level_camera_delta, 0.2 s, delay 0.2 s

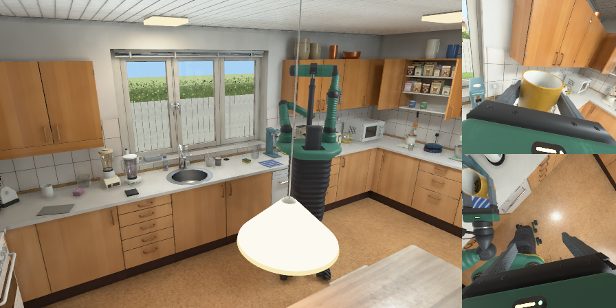R 1014 424 2958, 0 100 0, 100 0 -1, 110. L 840 578 3182, 19 14 97, 98 0 -19, 78. Base. Camera 1161, 0 30 95, 100 1 0

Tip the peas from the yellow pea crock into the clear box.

R500500499500500500500 L500499499500500500488 B462623535
